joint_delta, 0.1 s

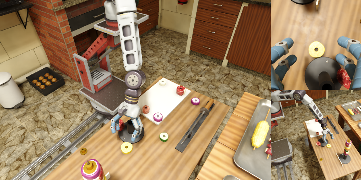R joints 40 70 78 113 -19 8, 712 -542 133, 12 -49 -87, -98 -22 -1, 80, tips 18 -48 147, 18 47 147, -18 47 147, -18 -47 147. Torso joints 555. Base. Camera 1068 -861 826, -49 55 -68, 77 63 -4

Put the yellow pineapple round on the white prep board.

R500505497493501507501t500500500i500501500m500501500r500499500 B500500500
